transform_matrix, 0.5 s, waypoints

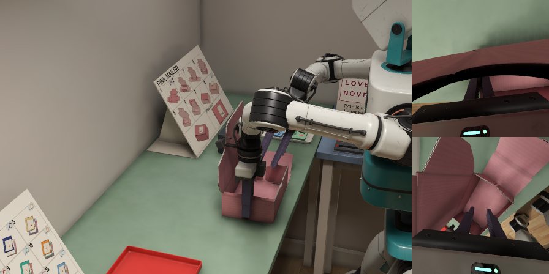R 410 -68 116, 32 31 -90, -85 -34 -41, 37. L 437 87 30, 0 5 -100, -2 -100 -5, 10. Base. Camera 155 1489 969, 25 -86 -44, -96 -27 -1
right matrix: 0.428 -0.846 0.318 0.410 -0.891 -0.336 0.305 -0.068 -0.151 -0.414 -0.898 0.116; gripper: 0.037
left matrix: 1.000 -0.025 0.003 0.437 -0.025 -0.998 0.053 0.087 0.001 -0.053 -0.999 0.030; gripper: 0.010
base: 0.000 0.000 0.000

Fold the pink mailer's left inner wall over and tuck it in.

right matrix: 0.663 -0.629 0.407 0.395 -0.734 -0.439 0.517 -0.026 -0.147 -0.642 -0.753 0.117; gripper: 0.016
left matrix: 1.000 -0.026 -0.002 0.436 -0.026 -0.997 0.077 0.088 -0.004 -0.077 -0.997 0.028; gripper: 0.007
